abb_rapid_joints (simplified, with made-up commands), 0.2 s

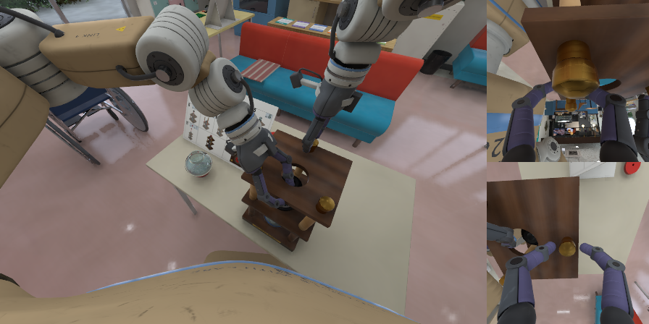R joints 143 6 -132 101 -47 44 -143, 382 -139 339, 0 0 -100, 83 -56 0, 38, tips 0 -28 146, 0 27 146. L joints 99 11 -86 105 -54 22 -13, 261 -71 308, -31 -56 -77, 88 -48 0, 32, tips 0 23 146, 0 -26 146. Torso joints 495. Base. Head 4 54. Camera 95 5 635, 58 4 -81, 7 -100 0
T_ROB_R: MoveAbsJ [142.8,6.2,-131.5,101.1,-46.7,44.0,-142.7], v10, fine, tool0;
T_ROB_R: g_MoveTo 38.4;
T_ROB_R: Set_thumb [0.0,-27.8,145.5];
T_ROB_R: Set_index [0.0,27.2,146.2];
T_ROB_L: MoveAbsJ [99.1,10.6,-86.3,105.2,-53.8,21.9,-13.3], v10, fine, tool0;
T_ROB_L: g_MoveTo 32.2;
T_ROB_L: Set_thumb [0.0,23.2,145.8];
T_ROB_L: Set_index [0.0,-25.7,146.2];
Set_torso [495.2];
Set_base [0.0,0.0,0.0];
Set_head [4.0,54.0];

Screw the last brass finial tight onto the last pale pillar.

T_ROB_R: MoveAbsJ [142.7,6.3,-131.6,101.2,-46.6,44.0,-142.9], v10, fine, tool0;
T_ROB_R: Set_thumb [0.0,-28.2,145.5];
T_ROB_R: Set_index [0.0,27.7,146.2];
T_ROB_L: MoveAbsJ [99.1,10.6,-86.3,105.2,-53.8,21.8,-13.2], v10, fine, tool0;
T_ROB_L: g_MoveTo 17.3;
T_ROB_L: Set_thumb [0.0,0.2,136.1];
T_ROB_L: Set_index [0.0,7.4,133.0];
Set_base [0.0,-0.1,0.0];
